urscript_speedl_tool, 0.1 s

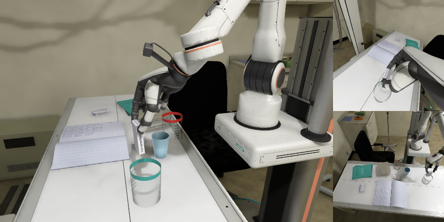R -82 284 621, -35 92 -15, -41 0 91, 25, tips 22 34 176, 22 98 178, 9 62 102, -14 57 90, -31 56 82. Camera 540, 0 37 93, 100 0 0

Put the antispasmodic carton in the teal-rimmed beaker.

speedl(in_tool([-0.029, -0.088, 0.025, -0.03, 0.04, 0.02]), a=5)
rq_move(212)
set_thumb([0.000, 0.000, 0.000])
set_index([0.000, 0.000, 0.000])
set_middle([0.000, 0.000, 0.000])
set_ring([0.000, 0.000, 0.000])
set_little([0.000, 0.000, 0.000])
